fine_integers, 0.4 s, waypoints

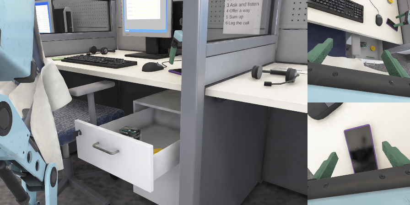R 370 -646 380, 33 14 -93, 40 -92 1, 100. L 417 -40 609, 33 -70 -64, -77 -59 25, 110. Camera -755 -415 530, 96 -9 -28, -10 -100 -1
36952,-64609,37973,-29596,-6242,-5531,10000,41731,-4005,60866,22268,-9460,8469,11000

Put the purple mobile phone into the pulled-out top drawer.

36778,-64830,35199,-29539,-6418,-5522,10000,41729,-4006,60872,22267,-9461,8472,11000
